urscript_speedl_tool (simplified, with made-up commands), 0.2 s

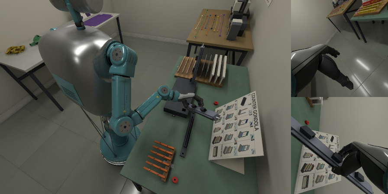R 261 626 463, 57 63 -53, 82 -37 43, 33, tips 16 23 124, 23 71 125, 7 71 125. L -357 640 1054, 0 100 0, -56 0 -83, 96, tips 15 12 123, 23 -106 124, 6 -106 125. Base. Camera 1600, -4 74 67, 100 5 0

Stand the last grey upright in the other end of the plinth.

right: speedl(in_tool([0.052, 0.082, -0.117, -0.44, -0.36, -0.44]), a=5)
right: rq_move(206)
right: set_thumb([0.000, 0.000, 0.000])
right: set_index([0.000, 0.000, 0.000])
right: set_middle([0.000, 0.000, 0.000])
left: speedl(in_tool([0.000, 0.000, 0.000, 0.00, 0.00, 0.00]), a=5)
left: rq_move(0)
left: set_thumb([0.000, 0.000, 0.000])
left: set_index([0.000, 0.000, 0.000])
left: set_middle([0.000, 0.000, 0.000])
set_base([0.000, 0.000, 0.00])
